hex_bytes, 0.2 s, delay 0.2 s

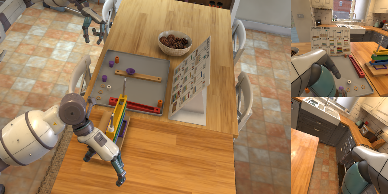R -12 1057 832, 0 100 0, 85 0 -52, 119, tips 21 -14 152, 30 130 154, 6 130 155. L -132 1125 1694, -3 82 -57, -100 1 7, 19, tips 22 -30 153, 23 -86 155, 8 -54 92. Base. Camera 1345, 8 65 75, 99 -12 0

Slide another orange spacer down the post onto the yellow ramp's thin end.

8008008008008008000008008008008008008008008008005E47F66F07F280780FD6B800800800800800800800800800800800800
